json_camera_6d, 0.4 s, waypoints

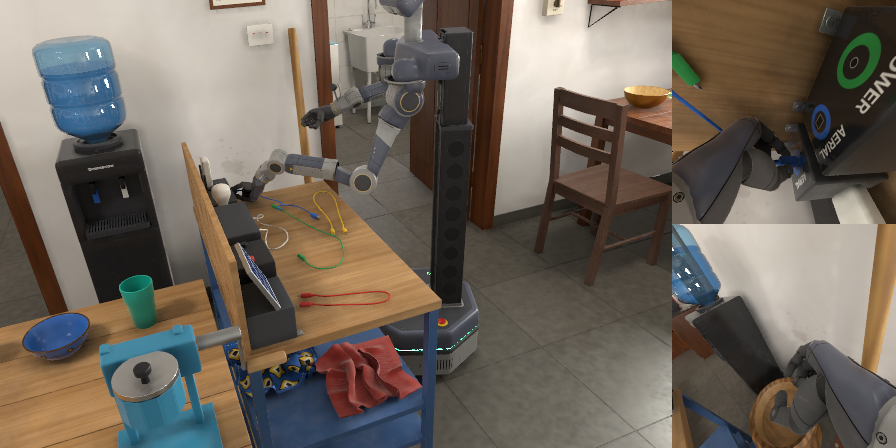R -125 -406 2228, -55 80 -23, -70 -30 65, 12, tips 17 28 106, 17 66 108, 6 44 74, -10 40 66, -21 40 59. L -372 -120 1924, -92 -4 39, -19 -82 -54, 0, tips 13 -38 124, 17 -60 126, 6 -45 63, -10 -43 57, -22 -41 52. Base. Camera 815, -6 -88 -46
{"right": {"position": [-0.125, -0.406, 2.228], "rotation": [-0.454, -0.517, -0.726, -0.699, -0.299, 0.650], "gripper": 0.012, "thumb": [0.017, 0.028, 0.106], "index": [0.017, 0.066, 0.108], "middle": [0.006, 0.044, 0.074], "ring": [-0.010, 0.040, 0.066], "little": [-0.021, 0.040, 0.059]}, "left": {"position": [-0.372, -0.120, 1.924], "rotation": [-0.339, 0.573, -0.746, -0.192, -0.818, -0.541], "gripper": 0.000, "thumb": [0.013, -0.038, 0.124], "index": [0.017, -0.060, 0.126], "middle": [0.006, -0.045, 0.063], "ring": [-0.010, -0.043, 0.057], "little": [-0.022, -0.041, 0.052]}, "base": [0.000, 0.000, 0.000]}

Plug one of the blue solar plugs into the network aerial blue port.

{"right": {"position": [-0.125, -0.406, 2.228], "rotation": [-0.454, -0.516, -0.726, -0.699, -0.299, 0.650], "gripper": 0.012, "thumb": [0.017, 0.028, 0.107], "index": [0.017, 0.066, 0.108], "middle": [0.006, 0.044, 0.075], "ring": [-0.010, 0.040, 0.066], "little": [-0.021, 0.040, 0.059]}, "left": {"position": [-0.370, -0.121, 1.924], "rotation": [-0.338, 0.572, -0.747, -0.190, -0.819, -0.541], "gripper": 0.018, "thumb": [0.015, -0.024, 0.125], "index": [0.014, -0.070, 0.125], "middle": [0.006, -0.044, 0.073], "ring": [-0.010, -0.040, 0.065], "little": [-0.021, -0.039, 0.059]}, "base": [0.000, 0.000, 0.000]}
